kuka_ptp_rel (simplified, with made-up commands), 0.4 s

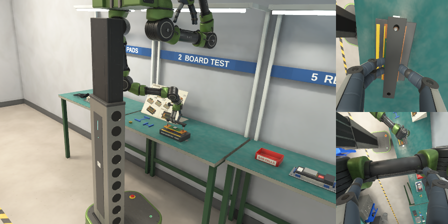R joints -2 78 129 -1 113 1, 266 -213 1619, 0 0 -100, 100 0 0, 126, tips 0 -75 146, 12 74 147, -12 74 147. L joints -43 0 89 -34 -69 -118, 423 -22 922, -2 0 -100, 98 22 -2, 25, tips 0 21 144, 12 -21 146, -12 -21 146. Torso joints 823. Base. Camera -719 -1320 1572, 60 73 -32, 79 -61 6

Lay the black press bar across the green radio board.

L: PTP_REL {A1 -0.05, A2 0.22, A3 -1.92, A4 -0.41, A5 1.38, A6 1.08}
L: GRIP(9.5)
